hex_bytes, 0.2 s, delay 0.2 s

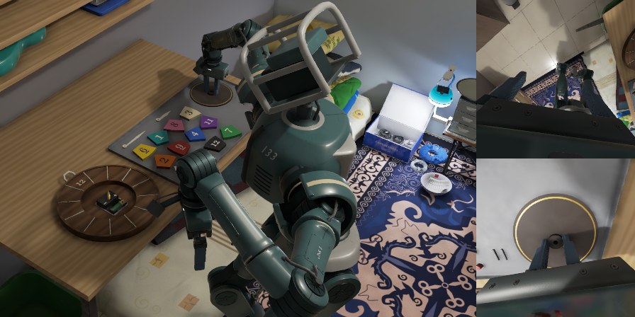R -14 1390 1983, 1 100 2, -92 0 38, 27. L -28 1025 910, 0 100 0, -21 0 98, 110. Base. Camera 1412, 4 65 76, 100 -6 0

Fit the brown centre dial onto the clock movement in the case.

8A780B66D80481E817FCC800800800800800800000800800800
